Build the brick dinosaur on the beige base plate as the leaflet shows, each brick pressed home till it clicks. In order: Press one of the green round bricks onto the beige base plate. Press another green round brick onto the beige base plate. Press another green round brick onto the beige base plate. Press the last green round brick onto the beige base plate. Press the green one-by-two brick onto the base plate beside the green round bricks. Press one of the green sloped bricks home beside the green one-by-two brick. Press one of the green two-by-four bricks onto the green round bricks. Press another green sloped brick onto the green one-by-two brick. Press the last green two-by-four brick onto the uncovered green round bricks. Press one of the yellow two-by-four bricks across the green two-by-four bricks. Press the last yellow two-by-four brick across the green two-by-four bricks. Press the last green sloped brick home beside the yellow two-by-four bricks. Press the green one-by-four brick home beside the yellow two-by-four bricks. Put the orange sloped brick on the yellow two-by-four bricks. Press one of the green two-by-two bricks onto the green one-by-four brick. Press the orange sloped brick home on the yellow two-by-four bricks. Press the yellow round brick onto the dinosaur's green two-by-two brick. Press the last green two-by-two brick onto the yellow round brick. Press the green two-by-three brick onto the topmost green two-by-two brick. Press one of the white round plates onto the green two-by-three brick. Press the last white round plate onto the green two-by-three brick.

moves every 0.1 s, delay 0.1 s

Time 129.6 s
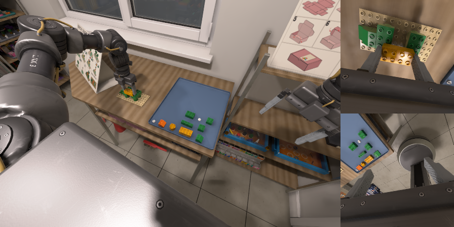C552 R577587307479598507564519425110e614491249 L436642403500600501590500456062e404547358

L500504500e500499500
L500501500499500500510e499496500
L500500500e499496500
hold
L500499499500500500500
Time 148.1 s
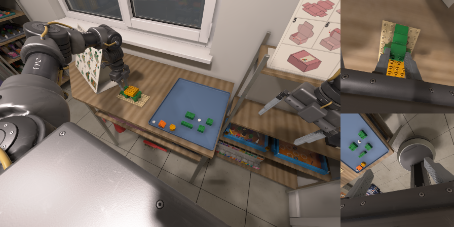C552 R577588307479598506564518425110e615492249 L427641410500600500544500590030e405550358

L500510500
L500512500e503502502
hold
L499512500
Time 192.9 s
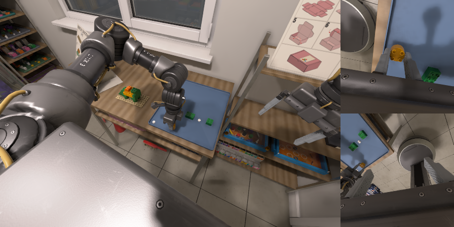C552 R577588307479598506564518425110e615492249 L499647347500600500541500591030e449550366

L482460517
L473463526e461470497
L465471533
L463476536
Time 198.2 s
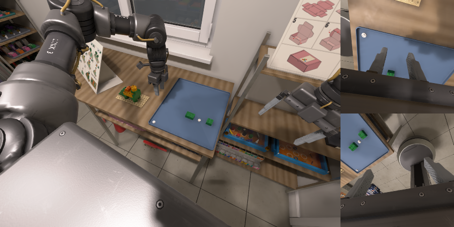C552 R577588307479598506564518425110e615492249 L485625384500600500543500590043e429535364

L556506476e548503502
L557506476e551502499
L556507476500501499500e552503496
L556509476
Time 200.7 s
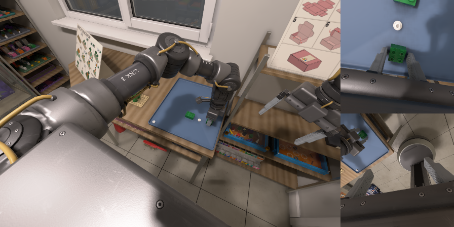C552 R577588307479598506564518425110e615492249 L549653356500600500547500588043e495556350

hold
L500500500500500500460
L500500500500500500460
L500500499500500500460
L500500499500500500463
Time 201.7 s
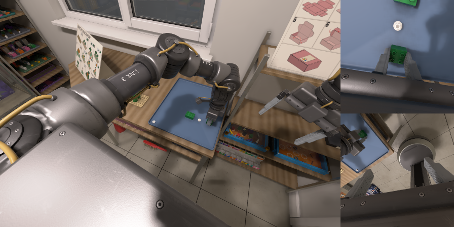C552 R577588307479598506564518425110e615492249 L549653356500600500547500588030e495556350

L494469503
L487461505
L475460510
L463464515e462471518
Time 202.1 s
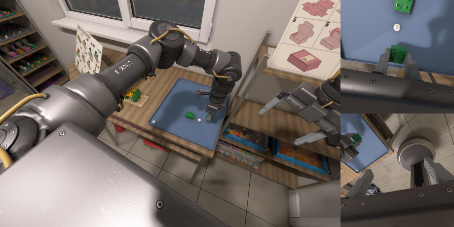C552 R577588307479598506564519425110e614492249 L546641358500600500547500588030e491549353

L454470520e452474520
L450475521500499500500e452471516
L449480521e451475513
L448482522e451477510
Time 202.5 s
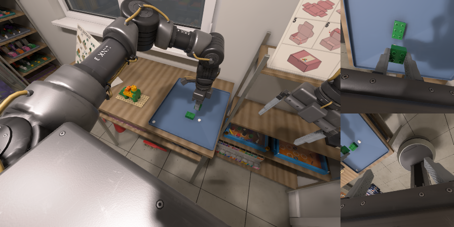C552 R577588307479598506564518425110e615492249 L529629365501600500546499589030e474539359

L447485522
L447487522500499501500
L447489522
L447490522
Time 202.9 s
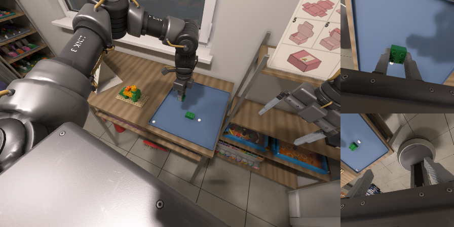C552 R577588307479598506564519425110e615492249 L508624374500600500545500589030e454532363

L446491523500499500500e452493499
L446492522e455494497
L446492523500499500500e455495495
L446493523500499500500e458499494
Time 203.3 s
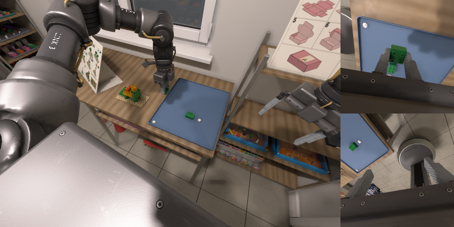C552 R577588307479598506564519425110e615492249 L487620383500600500545500590030e435529363

L447495523e460498492
L446497522500499501500
L447497522
L449499521500499500500
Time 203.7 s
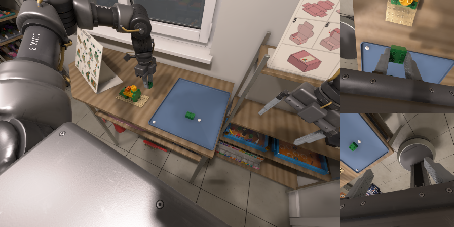C552 R577588307479598506564518425110e615492249 L466618392500600500543500590030e419529360

L454500520500499500500
L459503517
L469508513500499501500
L479512509
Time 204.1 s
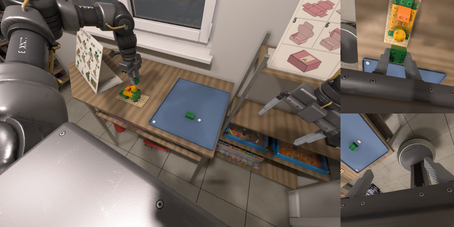C552 R577588307479598506564518425110e615492249 L448619399500600499542500591030e409531357

L489514505501499500500
L496513502
L499509500
hold
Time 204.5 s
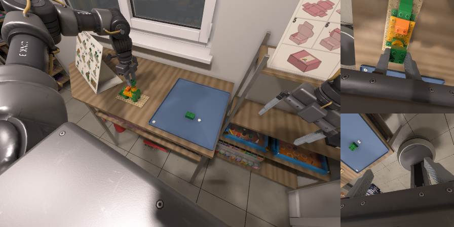C552 R577588307479598506564518425110e615492249 L444624401500600500542500591030e406534357

hold
hold
L501503500
L501507500
L501509500
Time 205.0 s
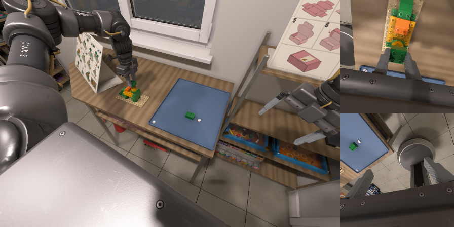C552 R577588307479598506564518425110e615492249 L444625401500600500542500591030e406535357

L501507500
L500505500
L500504500
L500505499
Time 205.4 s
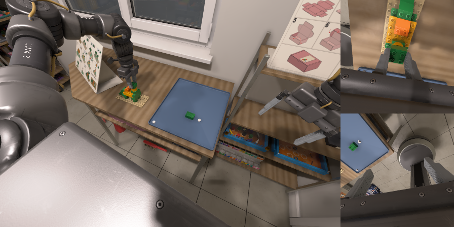C552 R577588307479598506564518425110e615492249 L444628401500600500542500591030e407536357

L500508499
L500510500
L500511500
L500510500
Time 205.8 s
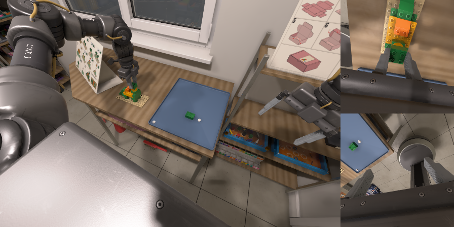C552 R577588307479598507564519425110e615492249 L444629401500600501542499591030e407537358

hold
L499510499499500500500
hold
hold
L500505499
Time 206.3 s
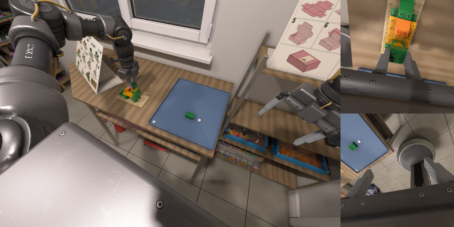C552 R577588307479598507564519425110e615492250 L444629402499600501541500591030e408537359

L500501499499500499510
hold
L500500500
L500500499500500500500
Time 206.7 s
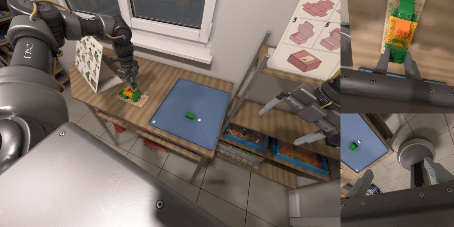C552 R577588307479598506564518425110e615492249 L444629401500600500541500591030e407537358

hold
hold
L500499500
L500491500
L502482499
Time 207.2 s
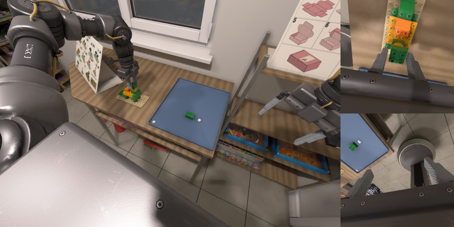C552 R577588307479598506564518425110e615492249 L444629401500600500541500591040e407537358

L515478494
L530482487
L545489481500501500500
L552496478e528492508
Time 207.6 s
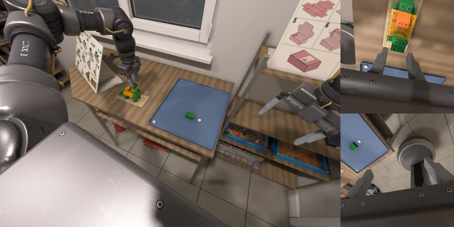C552 R577588307479598506564518425110e615492249 L449622399500600500541500591040e409533358

L555501477
L556503477500501500500
L555506477
L554508477
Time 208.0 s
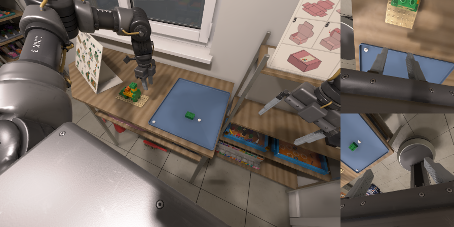C552 R577588307479598506564518425110e615492249 L470621390500600500542500591040e421531361

L554509477
L555511477e546504505
L554514477499501500500e548506503
L553515478e549509501
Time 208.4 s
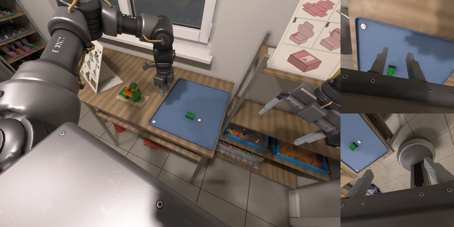C552 R577588307479598506564518425110e615492249 L492625381500600500543500590040e438533364

L552519478500501499500e549514499
L548522479
L541526482
L534527486500501500500
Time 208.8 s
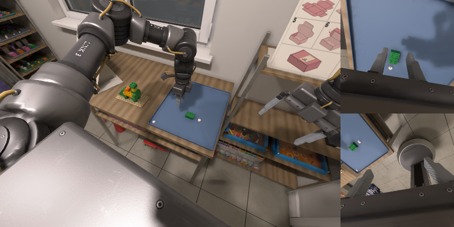C552 R577588307479598506564518425110e615492249 L512632373500600500544500590040e457538364

L522527491
L512526495
L505522498
L502517499500501499500
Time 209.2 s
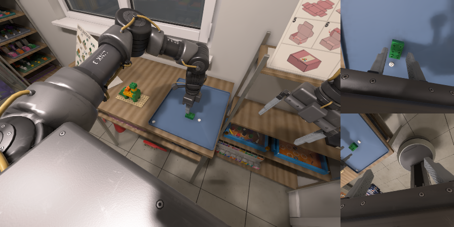C552 R577588307479598506564518425110e614492249 L521643368499600500545500589040e468546362

L500509500
hold
hold
hold
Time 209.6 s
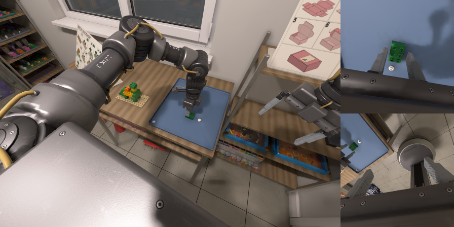C552 R577588307479598506564518425110e615492249 L522647368500600500545500589040e469549362

L500506500
L500513500
L499516500
L500513500
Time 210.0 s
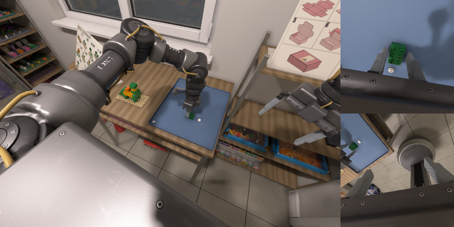C552 R577588307479598506564518425110e615492249 L522650368500600500545500589040e469551362

L500508500
L500504500
hold
hold
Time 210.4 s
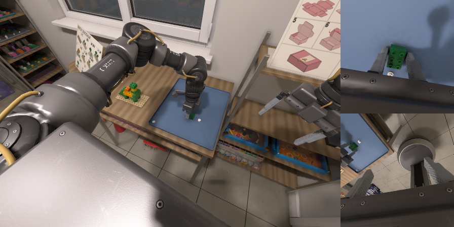C552 R577588307479598506564518425110e615492249 L522653368500600500545500589040e469553362

L500500500500500500460
hold
hold
hold
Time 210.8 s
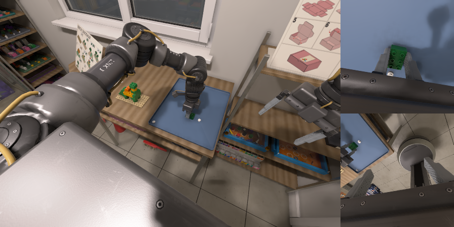C552 R577588307479598506564518425110e615492249 L522653368500600500545500589030e469554362

L500498500
L500491500
L499481500e497484501
L496468501e492475502
L492459503e488470502
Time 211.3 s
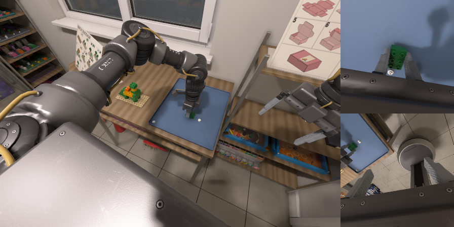C552 R577588307479598506564518425110e615492249 L522650368500600500545500589030e469551362

L482455507e476470504
L471457512e467469504
L461463516500499500500
L456468519
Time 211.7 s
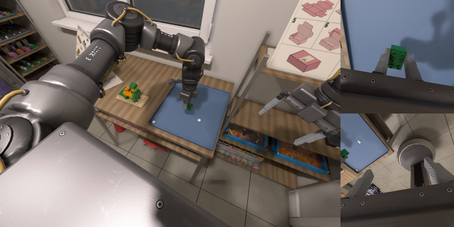C552 R577588307479598506564519425110e615492249 L516634371500600500546500589030e460540364

L453473520
L451477520
L450480520500499501500
L449483521e458489495
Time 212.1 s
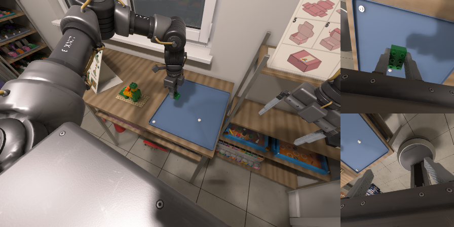C552 R577588307479598506564518425110e615492249 L498623378501600500545499589030e442532364

L448485522500499500500e458490493
L448487522500499500500e459492492
L448489522
L448491522
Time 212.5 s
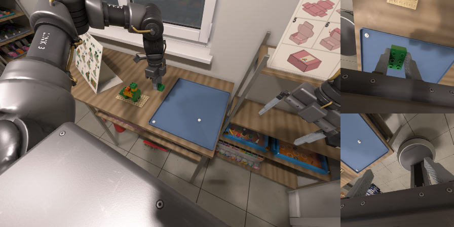C552 R577588307479598506564519425110e615492249 L478617387501600500544500590030e425528361

L448494522500499500500
L450495521
L454498519500499501500
L460501516500499501500
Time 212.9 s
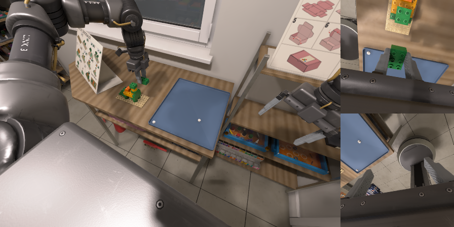C552 R577588307479598506564518425110e615492249 L457614395501600500543500590030e412529358

L471507512e489503496
L481512508e493504498
L490514504
L496513502
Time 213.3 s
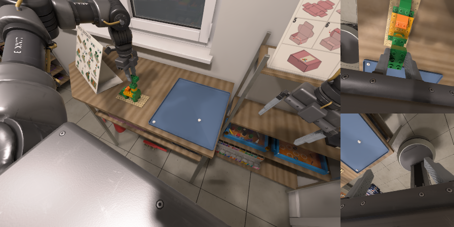C552 R577588307479598506564518425110e615492249 L445616400500600500542500591030e407530356

L500508500
L501503500500499500500
L501500500
hold
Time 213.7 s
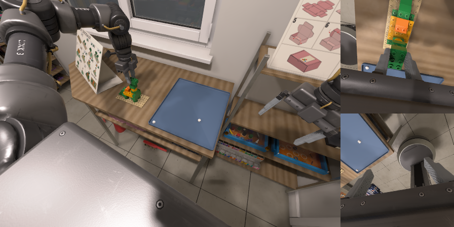C552 R577588307479598506564518425110e615492249 L444620401500600500542500591030e406532356

hold
L500504500
L500508499
L500509499
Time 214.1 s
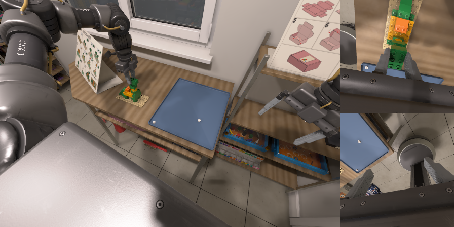C552 R577588307479598506564518425110e615492249 L444621401500600500541500591030e406533357

L501507500
L500505500
L500504500
L500505500
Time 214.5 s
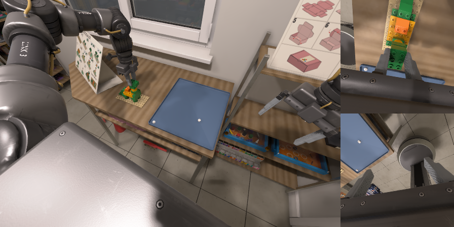C552 R577588307479598506564518425110e615492249 L444623401500600500541500591030e407534357

L500507500
L500510500
L500512500
hold
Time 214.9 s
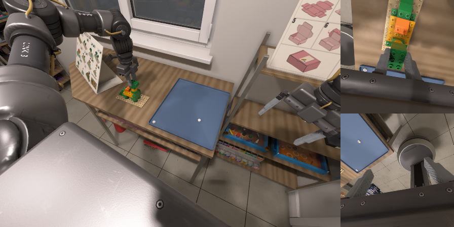C552 R577588307479598507564519425110e615492249 L444624401500600500541500591030e407535358

hold
hold
L499505500
L499501500500500500510
hold
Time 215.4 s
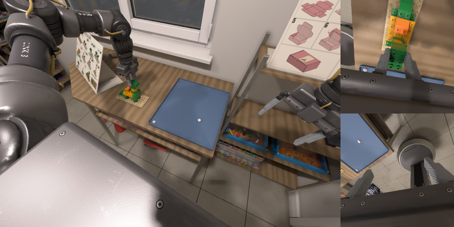C552 R577588307479598507564519425110e615492249 L444624401500600500541500591030e407535358

L500500500
hold
L501497499
L500491499
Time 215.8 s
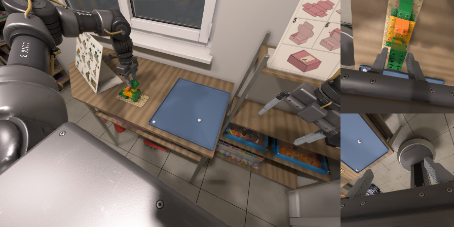C552 R577588307479598506564518425110e615492249 L444624401500600500541500591040e406535357

L501483498
L508479488
L517482476
L525491463e498492497
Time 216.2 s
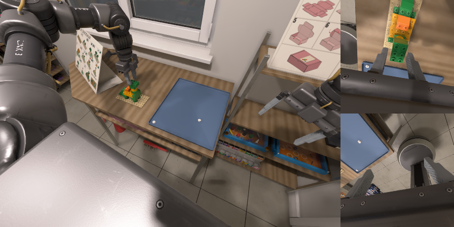C552 R577588307479598506564518425110e615492249 L446618398500600500541500591040e406532356

L529501456499500500473e500496499
L531509453499501500500e505500502
L532514453e509504505
L532519455e515507508
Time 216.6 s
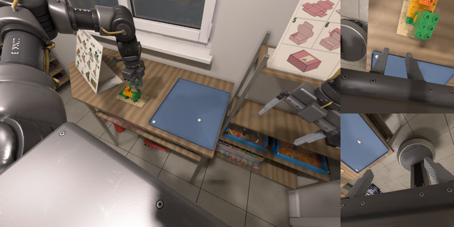C552 R577588307479598506564518425110e615492249 L457619381500600500542500591029e405531356

L530523456e518508509
L528529459
L525533464
L520535472499501499500
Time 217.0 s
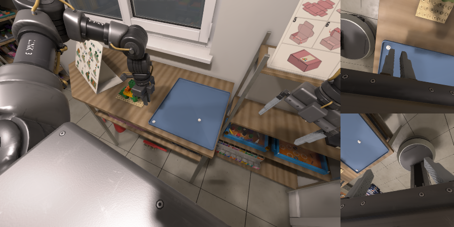C552 R577588307479598506564518425110e615492249 L469628365500600500542500591013e412533359

L514535480
L508532488500501500500
L504528493
L502522497
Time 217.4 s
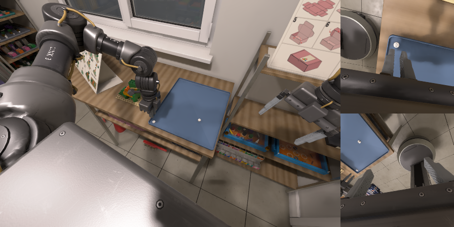C552 R577587307479598506564518425110e615492249 L474641358500600500543500590013e421542363

L500516499
L500508500
L499503500
hold
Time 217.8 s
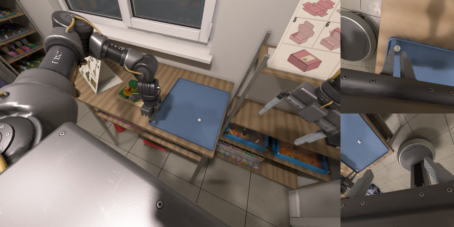C552 R577588307479598506564518425110e615492249 L474647357500600500543500590013e422546363

L500500500
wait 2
L500507500e501501501
L500514500e504507501
L500516500e504510501
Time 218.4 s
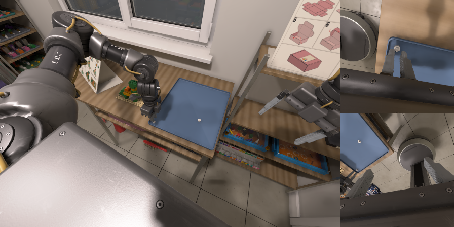C552 R577588307479598506564518425110e615492249 L474648357500600500543500590013e423547364

L500513500e502510501
L500506501e501504500
L500503500e499502500
Le501502500
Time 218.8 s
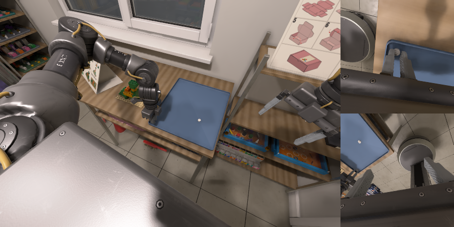C552 R577588307479598507564519425110e615492249 L474653357500600500543500590013e424550364

hold
L500500500500501500487
hold
L500500500500500499500
